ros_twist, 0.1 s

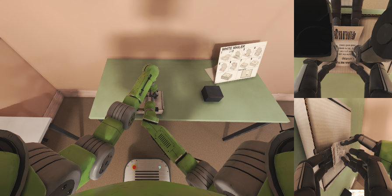R 519 -17 117, 82 -1 -57, 57 0 82, 41, tips 19 -34 145, 18 23 146, -18 23 146, -18 -32 145. L 582 -21 92, 2 0 -100, 1 100 0, 41, tips 19 29 147, 18 -28 147, -18 -27 146, -18 27 146. Base. Head 0 57. Camera 100 0 812, 54 0 -84, 0 -100 0

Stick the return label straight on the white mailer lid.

right_twist: {linear: {x: 0.000, y: 0.000, z: 0.000}, angular: {x: 0.00, y: 0.00, z: 0.00}}
right_gripper: {position: 0.011}
right_thumb: {thumb_x: 0.000, thumb_y: -0.047, thumb_z: 0.018}
right_index: {index_x: 0.000, index_y: 0.111, index_z: 0.031}
right_middle: {middle_x: 0.000, middle_y: 0.108, middle_z: 0.032}
right_ring: {ring_x: 0.000, ring_y: -0.081, ring_z: 0.027}
left_twist: {linear: {x: 0.000, y: 0.000, z: 0.000}, angular: {x: 0.00, y: 0.00, z: 0.00}}
left_gripper: {position: 0.043}
left_thumb: {thumb_x: 0.001, thumb_y: -0.010, thumb_z: -0.006}
left_index: {index_x: 0.000, index_y: 0.000, index_z: 0.000}
left_middle: {middle_x: 0.000, middle_y: 0.000, middle_z: 0.000}
left_ring: {ring_x: 0.000, ring_y: 0.000, ring_z: 0.000}
cmd_vel: {linear: {x: 0.000, y: 0.000}, angular: {z: 0.00}}
head: {pan: 0.00, tilt: 0.00}
